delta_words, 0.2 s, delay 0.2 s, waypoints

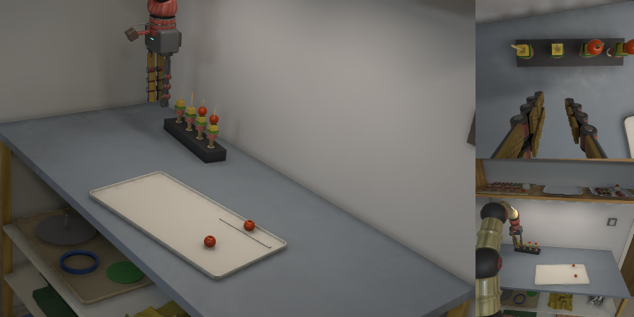R -129 563 1637, 5 100 3, 55 0 -83, 33. Base. Camera 691, 5 40 92, 99 -12 0

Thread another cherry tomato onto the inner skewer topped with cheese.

R right 43 down 15 near 142 tipnear 1 ccw 3 tipleft 1 open 1 B500500500
